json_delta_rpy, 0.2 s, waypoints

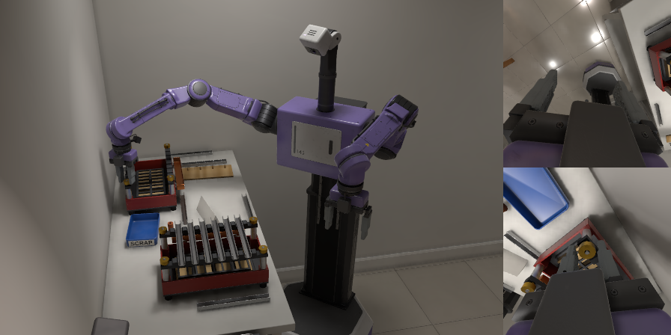R 518 -604 1036, 0 0 -100, 24 -97 0, 34. L 601 301 1162, 0 0 -100, 0 -100 0, 94. Base. Camera 1759 678 1975, -76 -45 -46, -50 86 -1

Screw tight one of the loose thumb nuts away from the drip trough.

{"right": {"position": {"x": 0.0, "y": -0.3, "z": 0.6}, "rotation": {"roll": 0.0, "pitch": 0.0, "yaw": 33.0}}, "left": {"position": {"x": -0.1, "y": 0.4, "z": -0.2}}, "base": {"forward": -0.1, "left": 0.0, "turn_left": 0.0}}
